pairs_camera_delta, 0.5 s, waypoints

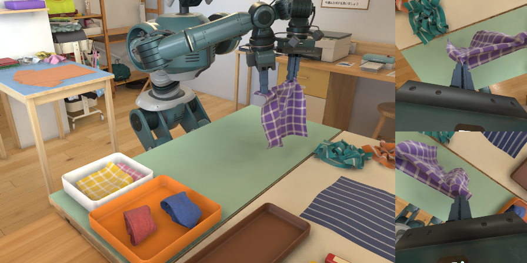R 194 -126 975, 13 86 49, 2 49 -87, 2. L 308 -181 1089, -4 95 30, -96 4 -26, 2. Base. Camera 565, -1 -91 -42

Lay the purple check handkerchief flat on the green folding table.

R: position x=+22 y=+50 z=+1 rotation rx=-0.5 ry=+0.0 rz=-0.1 grip=+1 | L: position x=+22 y=+50 z=-1 rotation rx=-0.1 ry=+0.1 rz=+0.0 grip=+2 | base forward=+0 left=+0 turn_left=+0.0
